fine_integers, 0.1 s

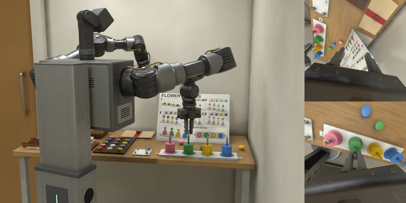R 477 -297 124, 0 0 -100, 70 -71 0, 14. L 658 3 302, 11 -22 -97, 88 47 -1, 63. Base. Camera -1122 -854 574, 89 42 -17, 43 -90 -1
47697,-29682,12438,-29030,-11897,6,1370,65757,334,30166,15023,25083,-1989,6306,0,0,0

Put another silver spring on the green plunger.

47715,-29696,11317,-29030,-11895,1,971,65729,333,30179,15022,25083,-1990,6306,-1,0,-4
